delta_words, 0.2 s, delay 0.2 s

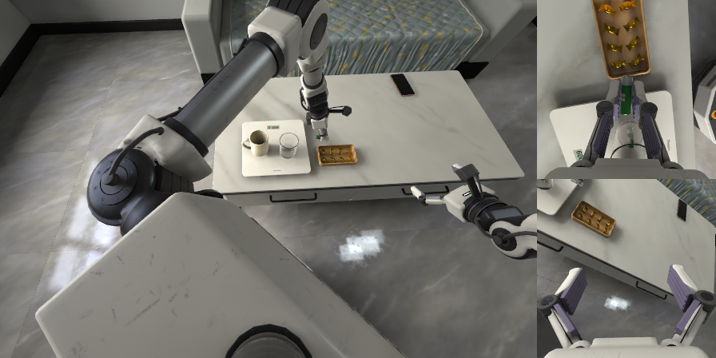R 431 512 245, -4 61 79, 82 -43 37, 96. L 220 704 530, 34 94 -4, -16 1 -99, 13. Camera 1338, 0 90 43, 100 0 0

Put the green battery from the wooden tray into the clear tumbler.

R right 0 tipaway 0 L left 92 up 16 away 2 tipaway 1 cw 9 tipleft 7 close 13
